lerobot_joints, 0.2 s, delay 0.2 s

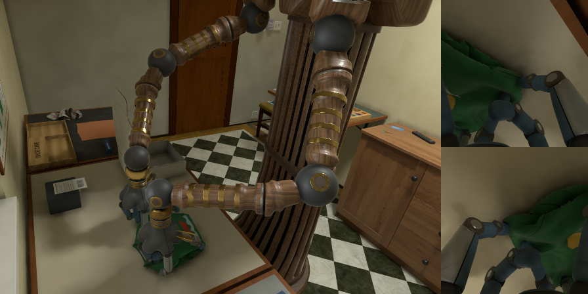R joints -1 69 -118 62 82 -56 -27, 646 114 782, 0 0 -100, -14 99 0, 32, tips 0 -25 177, 146 0 157, 0 27 179, 26 0 113. L joints 65 43 -99 88 43 -82 -52, 616 320 783, 0 0 -100, -13 99 0, 32, tips 0 24 177, 146 0 157, 0 -27 179, 26 0 113. Torso joints 503. Base. Camera 759 968 1568, -38 -80 -47, -92 38 9
{"right_j1.pos": -1.4, "right_j2.pos": 68.9, "right_j3.pos": -117.9, "right_j4.pos": 61.5, "right_j5.pos": 82.3, "right_j6.pos": -56.2, "right_j7.pos": -27.3, "right_grip.pos": 17, "right_thumb_x.pos": 0.0, "right_thumb_y.pos": -24.5, "right_thumb_z.pos": 176.7, "right_index_x.pos": 146.3, "right_index_y.pos": 0.0, "right_index_z.pos": 157.3, "right_middle_x.pos": -0.1, "right_middle_y.pos": 27.4, "right_middle_z.pos": 178.5, "right_ring_x.pos": 25.8, "right_ring_y.pos": 0.0, "right_ring_z.pos": 113.4, "left_j1.pos": 65.0, "left_j2.pos": 43.2, "left_j3.pos": -98.5, "left_j4.pos": 88.2, "left_j5.pos": 42.8, "left_j6.pos": -82.4, "left_j7.pos": -52.3, "left_grip.pos": 16, "left_thumb_x.pos": 0.0, "left_thumb_y.pos": 24.2, "left_thumb_z.pos": 177.1, "left_index_x.pos": 145.5, "left_index_y.pos": 0.0, "left_index_z.pos": 157.4, "left_middle_x.pos": -0.5, "left_middle_y.pos": -27.1, "left_middle_z.pos": 179.0, "left_ring_x.pos": 25.8, "left_ring_y.pos": 0.0, "left_ring_z.pos": 113.5, "t1.pos": 503.1, "forward.pos": 0.0, "left.pos": 0.0, "turn_left.pos": 0.0}

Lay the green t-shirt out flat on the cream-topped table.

{"right_j1.pos": -1.6, "right_j2.pos": 68.2, "right_j3.pos": -117.8, "right_j4.pos": 60.7, "right_j5.pos": 82.1, "right_j6.pos": -55.8, "right_j7.pos": -27.6, "right_grip.pos": 16, "right_thumb_x.pos": 0.0, "right_thumb_y.pos": -24.9, "right_thumb_z.pos": 176.7, "right_index_x.pos": 145.5, "right_index_y.pos": 0.0, "right_index_z.pos": 157.9, "right_middle_x.pos": -0.1, "right_middle_y.pos": 27.5, "right_middle_z.pos": 178.5, "right_ring_x.pos": 25.4, "right_ring_y.pos": 0.0, "right_ring_z.pos": 112.8, "left_j1.pos": 64.9, "left_j2.pos": 43.0, "left_j3.pos": -98.6, "left_j4.pos": 87.4, "left_j5.pos": 42.6, "left_j6.pos": -81.8, "left_j7.pos": -52.6, "left_grip.pos": 16, "left_thumb_x.pos": 0.0, "left_thumb_y.pos": 24.1, "left_thumb_z.pos": 177.1, "left_index_x.pos": 145.4, "left_index_y.pos": 0.0, "left_index_z.pos": 157.5, "left_middle_x.pos": -0.5, "left_middle_y.pos": -27.2, "left_middle_z.pos": 178.9, "left_ring_x.pos": 25.5, "left_ring_y.pos": 0.0, "left_ring_z.pos": 112.9, "t1.pos": 503.0, "forward.pos": -0.1, "left.pos": -0.1, "turn_left.pos": 0.0}
